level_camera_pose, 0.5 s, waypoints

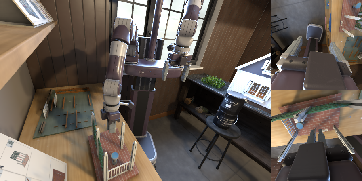R -71 446 437, -1 100 0, -47 0 88, 14. L 215 204 569, 0 100 0, -99 0 -14, 94. Base. Camera 1448, 5 46 89, 99 -11 0
R482612359499600500453500588014 L554551392500600500401500486094 B500500500

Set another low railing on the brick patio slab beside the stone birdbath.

R476612366499600500444499583020
